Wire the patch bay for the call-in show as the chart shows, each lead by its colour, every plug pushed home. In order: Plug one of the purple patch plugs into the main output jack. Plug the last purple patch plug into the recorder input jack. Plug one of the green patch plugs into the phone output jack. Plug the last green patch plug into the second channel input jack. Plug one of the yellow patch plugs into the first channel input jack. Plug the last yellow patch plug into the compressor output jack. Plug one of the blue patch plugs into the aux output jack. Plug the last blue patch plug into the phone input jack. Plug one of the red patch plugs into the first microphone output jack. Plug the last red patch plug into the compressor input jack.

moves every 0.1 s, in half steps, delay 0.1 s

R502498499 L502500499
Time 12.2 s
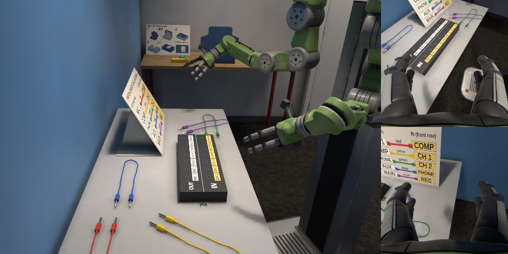C525 R504615656422557475470501595126t518426647i518574647m482574647r482426647e599586610 L565614466455562564583503555126t518574647i518426647m482426647r482574647e644589483

hold
hold
L504498499
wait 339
R504472492499502496500 L487494504496504493500t500495500i500505500m500505500r500495500
R505444484497504490500 L467488508489508485500t500490500i500510500m500510500r500490500
R509420468495506485500 L449482512483514474500t500488500i500512500m500512500r500488500
R511410448495508478500 L440478515478518469500t500490500i500511500m500511500r500489500
R508420424496506474500e496474472 L442474522469522476500t500493500i500511500m500511500r500489500
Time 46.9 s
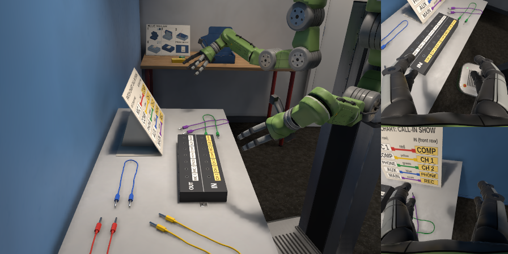C525 R505605653425561476473505596126t518426647i518574647m482574647r482426647e599582609 L559613468466570562586497550113t518565647i518435647m482435647r482565647e637585478

R504442405498500473500e492492473 L453476529460526487500t500495500i500511500m500511500r500489500
R498466394500494473500 L471480536457526503500t500495500i500511500m500511500r500489500
R495482390501488475500 L489484539456526514500t500494499i500511499m500511499r500489499
R497494388502484479500 L503490537457526522500t500493500i500511495m500511495r500489495
R500502385503484482500 L513494534458526526500t500492500i500512490m500512490r500488490
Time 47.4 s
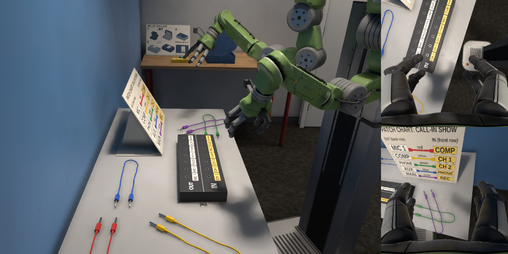C525 R505592628441577475475511596126t518426647i518574647m482574647r482426647e598577600 L548608476483591539595504530087t518554647i518452647m482452647r482548647e625580478

R506504383503486484500e500492479 L521496527460526527500t500491499i500513485m500513485r500487485e543542531
R512504383504488486500e498498482 L525496519462528526500t500491495i500511488m500511488r500489488e550536526
R510502384515490489500e504504480 L523494514461530523500t500491492i500511493m500511493r500489493e542532520
R506502383526490490500 L520492511462532518500t500491489i500510498m500510498r500490498
R501498380535488491500 L519488515460534512500t500488489i500511500m500511500r500489500
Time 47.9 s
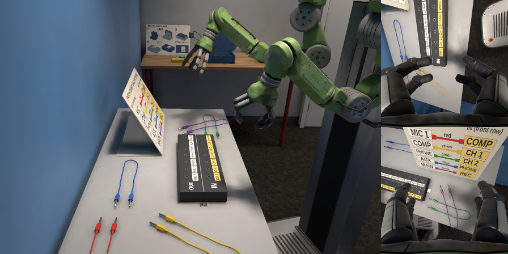C525 R507594602454585474466511594126t518426647i518574647m482574647r482426647e599576590 L552607482469594512595531503056t518542644i518469632m482469632r482531632e636590486

R501500382537488493500 L520484517461536508500t500490492i500511500m500511500r500489500e524514509
R508498384536488495500e494498475 L529488506466538511500t500492496i500505500m500505500r500495500e537520505
R519498385532490496500 L536498489471540515500t500493499i500504500m500504500r500496500
R532500387523494499500 L530512470474540512500t500491500i500502500m500502500r500498500
R546504393511498503500 L518524457475536506500t500497499i500502499m500502499r500498499
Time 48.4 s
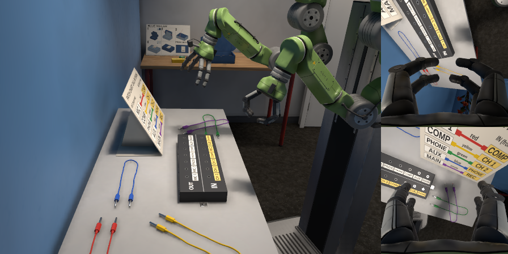C525 R508594569462592501457481588126t518426647i518574647m482574647r482426647e597576579 L558604483456589492582537457027t518526631i518482631m482482631r482517631e645598488

R565512413491506505500 L510526459484524503500t500496498i500508497m500508497r500492497
R577522432470512505500 L508524470494514502500t500498500i500501500m500501500r500499500
R579536459458516507500 L504512486t500498500i500501500m500501500r500499500
R573544479458516505500 L503502497t500493498i500506497m500506497r500494497
R553542496466512504500 Lt500496500i500498501m500498501r500502501
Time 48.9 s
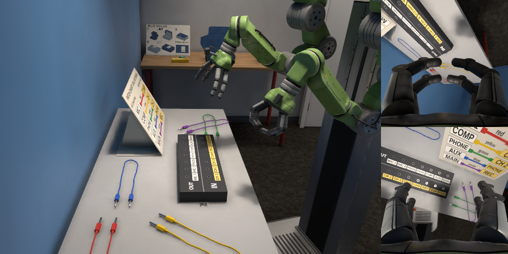C525 R524599547457590494464489593126t518426647i518574647m482574647r482426647e612582579 L561610474451587491570533437017t518519631i518487630m482487630r482513630e651604488

R532534501478506503500 L501500502m500497501
R513520502490502501500
R504508501
hold
hold
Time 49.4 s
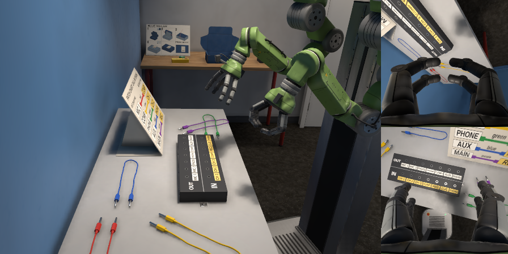C525 R532606546454587481469505595126t518426647i518574647m482574647r482426647e624587584 L561610474451587491570533437014t518515631i518485631m482485630r482515631e651604488

hold
hold
L503498501
L504498501
Re476552491
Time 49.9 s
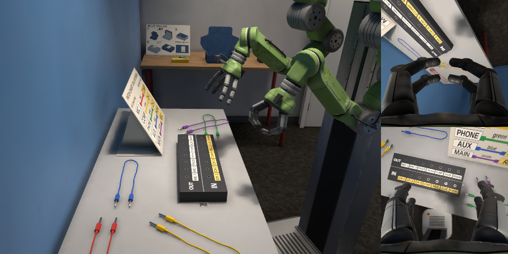C525 R532606546454587481469505595126t518426647i518574647m482574647r482426647e624587584 L561610474451587491570533437014t518515631i518485631m482485630r482515631e651604488

Re476552491
Re476552491
Re476552491
hold
hold
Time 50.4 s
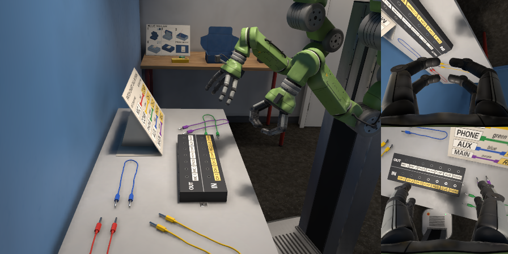C525 R532606546454587481469505595126t518426647i518574647m482574647r482426647e624587584 L561610474451587491570533437014t518515631i518485631m482485630r482515631e651604488

hold
hold
hold
B500497499
B499489496
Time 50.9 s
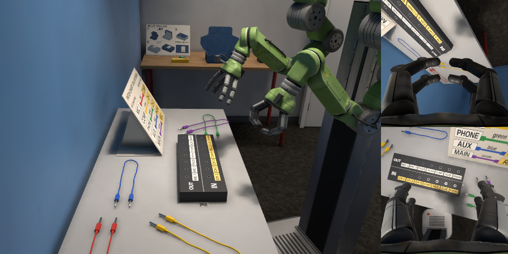C525 R532606546454587481469505595126t518426647i518574647m482574647r482426647e624587584 L561610474451587491570533437014t518515631i518485631m482485630r482515631e651604488

B497480492
B496471489
B495462486
B494454484
R502500506 B493448481
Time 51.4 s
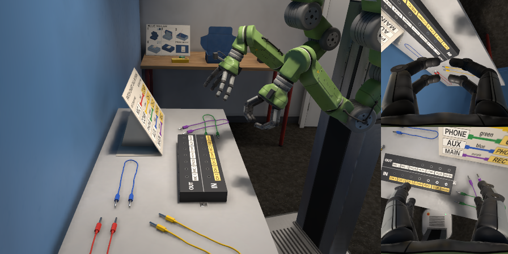C525 R530606561453587483472504596126t518426647i518574647m482574647r482426647e624587597 L557610488451587493568533435014t518515631i518485631m482485630r482515631e647604500

B493443479
B492439478
B491437477
B491435476
B491435476
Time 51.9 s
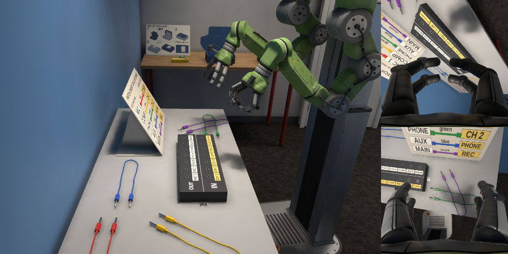C525 R528606601452587486480504598126t518426647i518574647m482574647r482426647e624587629 L549610526450587496563533430014t518515631i518485631m482485630r482515631e640604531

B491436477
B492439477
B493443479
B493448481
B494455484
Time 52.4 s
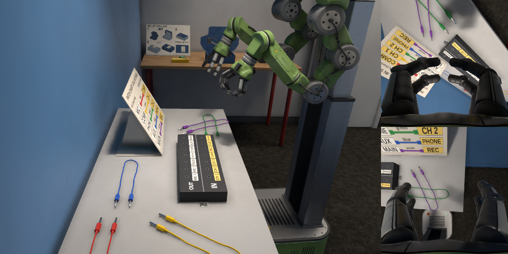C525 R529606642451587489487505599126t518426647i518574647m482574647r482426647e627587664 L544610565450587500558533425014t518515631i518485631m482485630r482515631e635604565

B495463486
B496470489
B497479492
B499488495
hold
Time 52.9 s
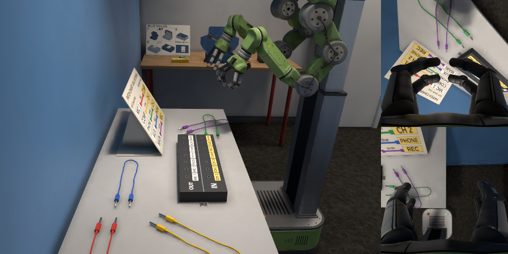C525 R532606670451587492493505600126t518426647i518574647m482574647r482426647e630587684 L542610593450587502554533422014t518515631i518485631m482485630r482515631e633604585

hold
hold
hold
hold
hold
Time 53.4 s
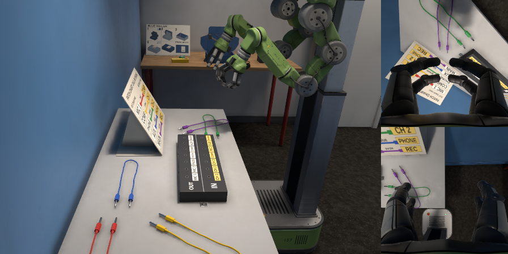C525 R531606670451587493493504600126t518426647i518574647m482574647r482426647e630587685 L542610593450587503553533422014t518515631i518485631m482485630r482515631e633604586

hold
hold
hold
hold
hold
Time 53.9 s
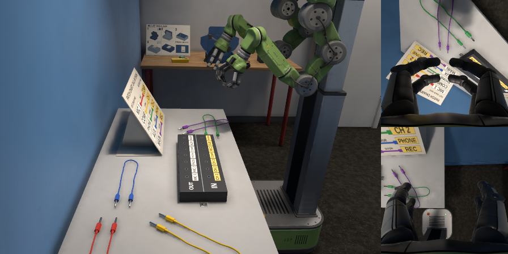C525 R531606671451587493493505600126t518426647i518574647m482574647r482426647e630587685 L542610594450587503553533422014t518515631i518485631m482485630r482515631e633604586

hold
L499500498
L498500494
hold
L501498497
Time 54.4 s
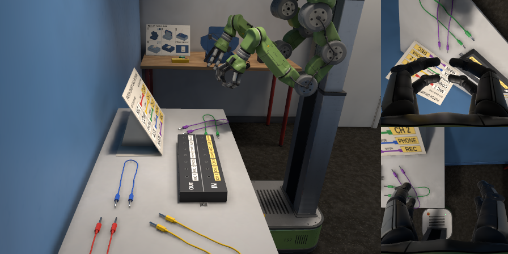C525 R532606671451587493493505600126t518426647i518574647m482574647r482426647e630587685 L542610593450587503553533422014t518515631i518485631m482485630r482515631e633604586

hold
hold
L487520500
L469544501
L453566502501498497500
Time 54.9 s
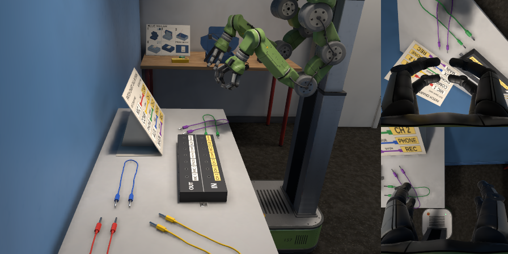C525 R532606670451587493493505600126t518426647i518574647m482574647r482426647e630587685 L540613593450587503553533422014t518515631i518485631m482485630r482515631e632604586

L442582501500498494500
L437590501499500484500
L436592503500500473500
L436590503498498461500
L440588502498498453500
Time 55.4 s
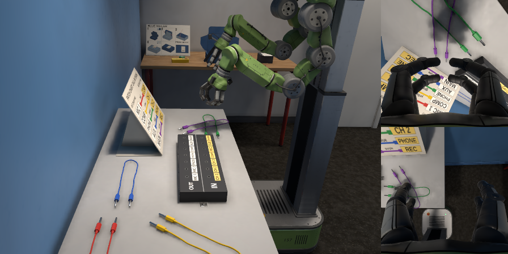C525 R532606670451587493493505600126t518426647i518574647m482574647r482426647e630587685 L524635593465594502558524422014t518515631i518485631m482485630r482515631e620607587

L449580503498500453500
L457572503498500459500
L471556501498500473500
L484538501498500488500
L496518499
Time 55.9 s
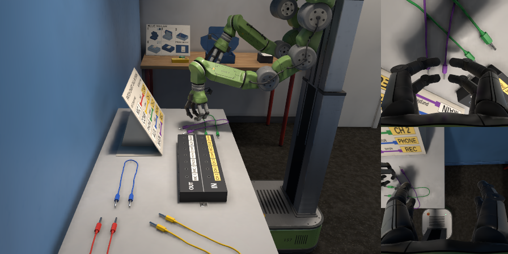C525 R531606670451587493493505600126t518426647i518574647m482574647r482426647e630587685 L513655594500600500563500423014t518515631i518485631m482485630r482515631e591600588

hold
hold
hold
L501500502
hold
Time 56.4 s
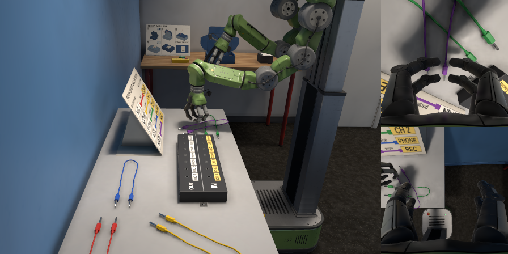C525 R532606670451587493493505600126t518426647i518574647m482574647r482426647e630587685 L513656594500600500563500422014t518515631i518485631m482485630r482515631e590599589

L500500500
L500500500
hold
hold
L503518497500502500500
L505540494500504500500
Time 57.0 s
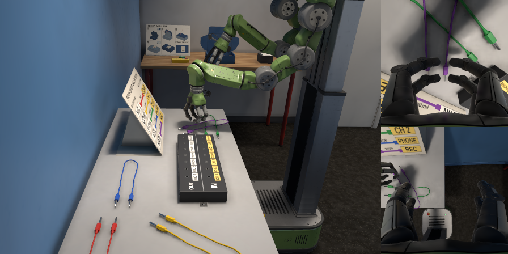C525 R531606670451587493493505600126t518426647i518574647m482574647r482426647e630587685 L512656594500600500563500422014t518515631i518485631m482485630r482515631e589599589

L506554494502504499500
L505554494501504502500
L503546497501504502500
L504532499
L502518499
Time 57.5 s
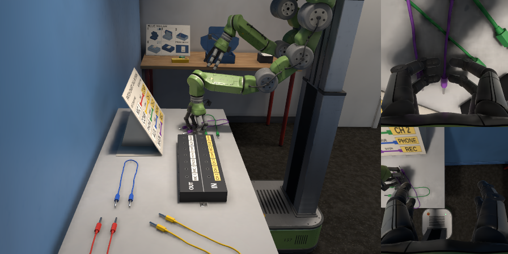C525 R531606670451587493493505600126t518426647i518574647m482574647r482426647e630587685 L513668593500600500561500420014t518515631i518485631m482485630r482515631e590602588

L502510499
hold
Lr500501501
Lt500501501
Li500499501
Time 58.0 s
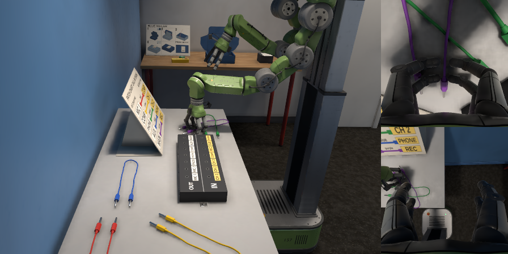C525 R532606671451587493493505600126t518426647i518574647m482574647r482426647e630587685 L513671593499600500560501420014t518515630i518485630m482485630r482515630e590602588

Lm500499501
L506502500
L509496501i500498501
hold
L504500501i500499500r500501501
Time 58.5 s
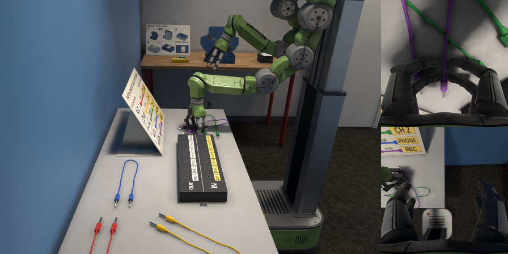C525 R531606670451587493493505600126t518426647i518574647m482574647r482426647e630587685 L513670593500600500560501420015t518516631i518484631m482484631r482515631e591602588

hold
Li500501500
hold
hold
Lt500497500i500503500m500503500r500498500
Lt500495500i500505500m500505500r500495500
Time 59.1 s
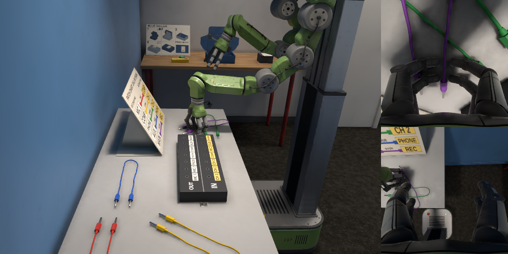C525 R531606671451587493493505600126t518426647i518574647m482574647r482426647e630587685 L514670593500600500560501420015t518516631i518485631m482484631r482516631e591602588

Li500505500m500505500
Lt500496500i500505500m500505500r500495500
Lt500497500i500505500m500505500r500495500
Lt500497500i500505500m500502500r500495500
Lt500496500i500505500m500500499r500501500
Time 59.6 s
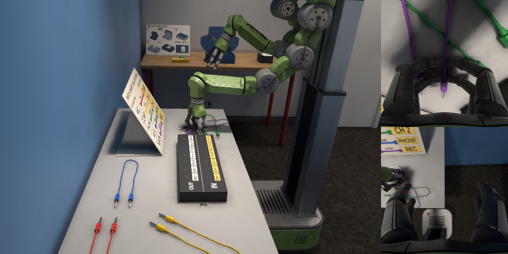C525 R531606671451587493493505600126t518426647i518574647m482574647r482426647e630587685 L514670593500600501560501420003t518510631i518491631m482490631r482510631e591602588

Lt500496499i500506499m500500499r500501499
Lt500495499i500506499
Lt500498498i500504497m500504498r500495498
Lt500494495i500510493m500510495r500489495
Lt500491493i500516489m500515491r500484491
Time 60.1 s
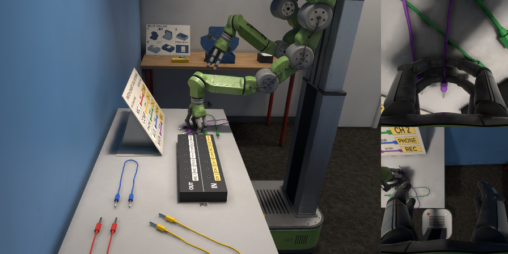C525 R531606671451587493493505600126t518426647i518574647m482574647r482426647e630587685 L513670593500600501560501420000t518508631i518492632m482490630r482510630e591602588

Lt500490493i500517489m500515491r500484491
L502492499t500493496i500512493m500510494r500489494
L503482501t500495498i500508496m500508496r500492496
L501470502t500496498i500506497m500507497r500493497
L500460500
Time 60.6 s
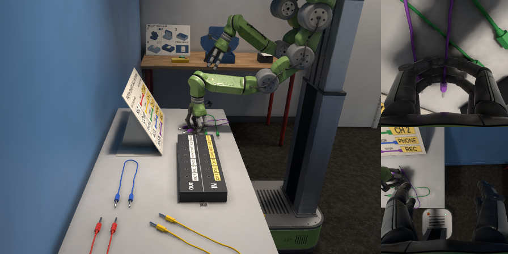C525 R531606670451587493493505600126t518426647i518574647m482574647r482426647e630587685 L514668593500600501560501420000t518507630i518495630m482491630r482509630e591602588

L502454499i500507496
L502456499t500495497i500508495m500508495r500492495
L502472499t500494496i500509494m500510494r500490494
Lt500495497i500508495m500508495r500492495
L502498499i500507496m500507496r500493496
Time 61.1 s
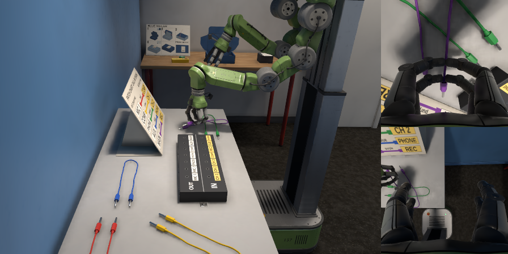C525 R531606670451587493493505600126t518426647i518574647m482574647r482426647e630587685 L514659593499600501560501420000t518507630i518494630m482491630r482509630e591601588

hold
L502494499
L500476494e493500498
L496452487e491492497
L493424477i500508496m500508496r500492496e481482493
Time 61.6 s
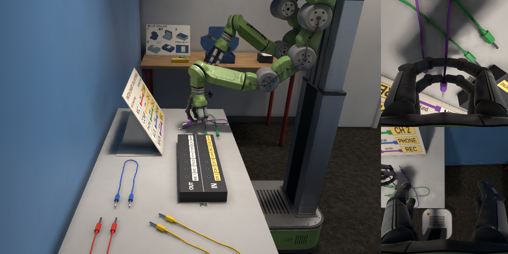C525 R531606670451587493493505600126t518426647i518574647m482574647r482426647e630587685 L513656592500600501560501420000t518507630i518494630m482490630r482509630e591600588

L490410469500498500500t500494497i500509495m500510495r500490495
L489422470504486507500t500493496i500511494m500511494r500489494
L488442474511470515500t500492495i500512492m500513492r500487492
L489460478515462521500t500491494i500514491m500514492r500486491
L488468481518456524500t500494497i500509495m500510495r500490495
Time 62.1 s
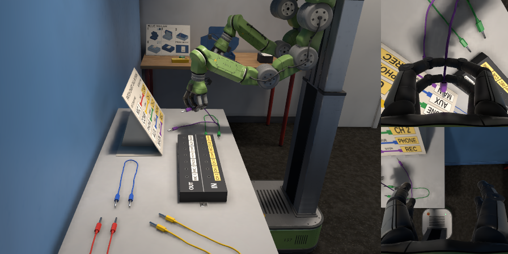C525 R531606670451587493493505600126t518426647i518574647m482574647r482426647e630587685 L510638585491599505571510430000t518507630i518494630m482491630r482508630e589596585

L488476483522456524500t500496497i500507496m500507496r500493496
L488480483524456524500i500508495m500508496r500492496
L488482483527456521500t500494496i500510494m500510494r500490494
L490484480529458520500i500511493m500511493r500488493
L489486478531460520500t500492495i500513492m500513492r500487492
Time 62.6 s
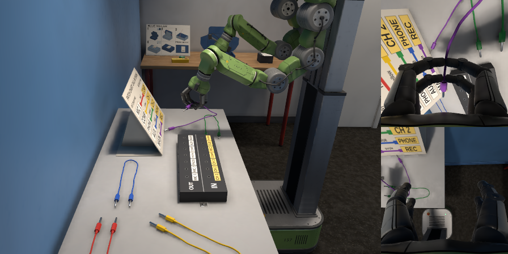C525 R531606670451587493493505600126t518426647i518574647m482574647r482426647e630587685 L506632581467593518587537468000t518507630i518495631m482491630r482509630e598600581

L489488478533460519500t500491495i500514491m500514492r500486492
L489488478535460518500t500490494i500515490m500515491r500484491
L488490476536462516500
L488492476538464515500
L490494476541466517500
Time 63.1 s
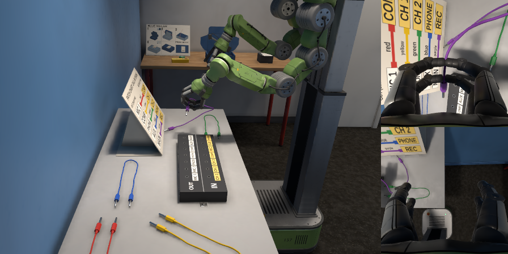C525 R531606670451587493493505600126t518426647i518574647m482574647r482426647e630587685 L501629575445578529583554514000t518506630i518495630m482491630r482508630e606603579

L492494473543468516500
L492496473544468514500
L492496473545470511500r500485490
L491498471546474513500
L492500469548476512500
